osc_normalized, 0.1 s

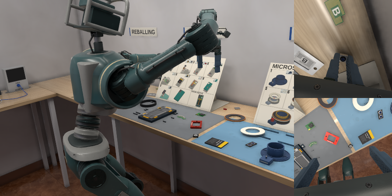R 449 -181 1114, 0 0 -100, 0 -100 0, 110. L 570 475 847, -1 -9 -100, 92 -38 2, 16. Base. Camera -275 -1151 1380, 38 87 -31, 90 -42 -8

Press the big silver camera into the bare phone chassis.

[0.000, 0.000, 0.000, 0.000, 0.000, 0.000, -1.00, -0.052, 0.007, 0.108, 0.000, 0.000, 0.000, 1.00, 0.000, 0.000, 0.000]
